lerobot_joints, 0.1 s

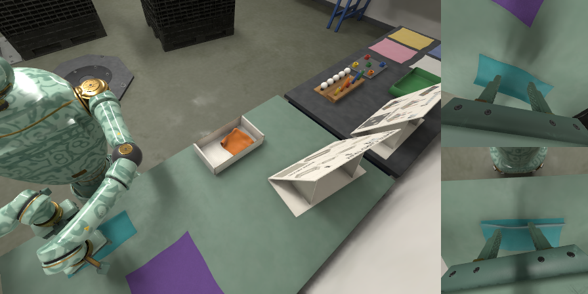R joints 101 22 -87 112 126 -114 117, 433 -45 84, -1 -1 -100, -18 98 -1, 56. L joints 97 2 -78 60 133 -128 -64, 560 -4 85, -18 0 -98, 20 -98 -3, 56. Torso joints 215. Base. Camera 873 252 818, -45 35 -82, 61 79 0
{"right_j1.pos": 101.2, "right_j2.pos": 21.9, "right_j3.pos": -86.9, "right_j4.pos": 112.3, "right_j5.pos": 126.3, "right_j6.pos": -114.1, "right_j7.pos": 117.4, "right_grip.pos": 51, "left_j1.pos": 97.3, "left_j2.pos": 1.6, "left_j3.pos": -77.8, "left_j4.pos": 59.9, "left_j5.pos": 133.2, "left_j6.pos": -128.3, "left_j7.pos": -64.2, "left_grip.pos": 51, "t1.pos": 214.6, "forward.pos": 0.0, "left.pos": 0.0, "turn_left.pos": 0.0}

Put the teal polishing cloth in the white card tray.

{"right_j1.pos": 101.8, "right_j2.pos": 20.3, "right_j3.pos": -88.2, "right_j4.pos": 110.7, "right_j5.pos": 125.7, "right_j6.pos": -112.5, "right_j7.pos": 122.1, "right_grip.pos": 51, "left_j1.pos": 96.5, "left_j2.pos": -0.8, "left_j3.pos": -76.4, "left_j4.pos": 56.8, "left_j5.pos": 132.6, "left_j6.pos": -129.5, "left_j7.pos": -69.9, "left_grip.pos": 51, "t1.pos": 214.6, "forward.pos": 0.0, "left.pos": -0.1, "turn_left.pos": 0.0}
